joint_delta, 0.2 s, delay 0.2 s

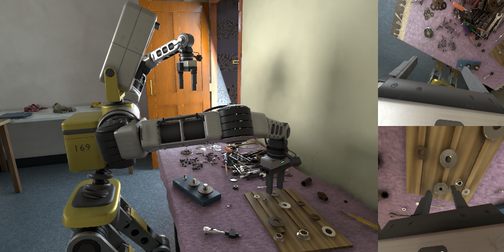R joints 100 22 -118 67 -71 73 -72, 554 -154 43, 0 0 -100, -93 -36 0, 46. L joints 157 51 -121 98 -48 110 -119, 340 271 373, 0 0 -100, 31 -95 0, 110. Torso joints 351. Base. Camera 119 -818 472, 19 95 -25, 98 -21 -4

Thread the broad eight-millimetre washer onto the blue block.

R492492478494509476509500 B500500500
